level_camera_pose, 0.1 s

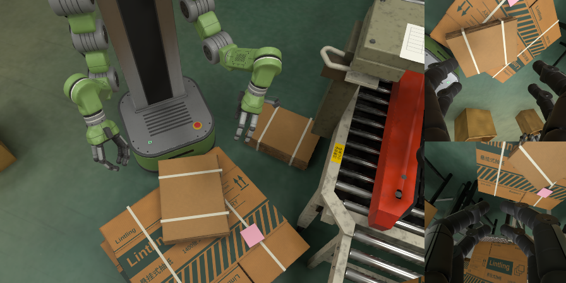R -319 933 473, 25 82 -52, 67 24 71, 13, tips 18 -14 147, 18 14 147, -18 14 147, -18 -14 147. L 84 949 616, -26 92 -29, -5 -32 -95, 97, tips 18 57 147, 18 -57 147, -18 -57 147, -18 57 146. Camera 1671, -2 86 51, 100 2 0
R420733368525582448567524571013t500500500i500500500m500500500r500500500 L521737404474592471495468405097t500500500i500500500m500500500r500500500

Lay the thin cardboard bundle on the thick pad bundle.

R423732372527581448545538581013t500499500 L519735400470591473501472404097
